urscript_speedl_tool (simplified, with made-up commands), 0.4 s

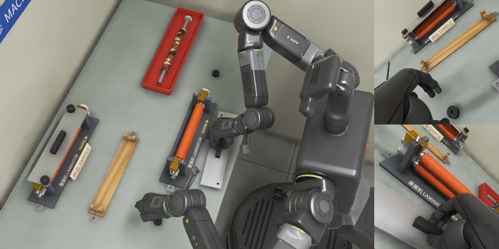R 123 1423 786, 1 100 0, -96 0 27, 11, tips 15 33 125, 24 58 126, 6 59 126, -10 42 56, -22 41 52. L -77 1382 534, 0 100 0, 95 0 -33, 46, tips 15 -17 124, 24 -78 126, 6 -78 125, -10 -40 66, -22 -39 60. Base. Camera 1456, 1 85 52, 100 -1 0

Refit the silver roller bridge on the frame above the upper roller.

right: speedl(in_tool([-0.004, 0.039, -0.172, -0.01, -0.01, 0.06]), a=5)
right: rq_move(255)
right: set_thumb([0.000, 0.000, 0.000])
right: set_index([0.000, 0.000, 0.000])
right: set_middle([0.000, 0.000, 0.000])
right: set_ring([-0.002, 0.002, -0.001])
right: set_little([-0.001, 0.002, -0.003])
left: speedl(in_tool([0.000, 0.000, 0.000, 0.00, 0.00, 0.00]), a=5)
left: rq_move(134)
left: set_thumb([0.000, 0.000, 0.000])
left: set_index([0.000, 0.000, 0.000])
left: set_middle([0.000, 0.000, 0.000])
left: set_ring([0.000, 0.000, 0.000])
left: set_little([0.000, 0.000, 0.000])
set_base([0.000, 0.000, 0.000])
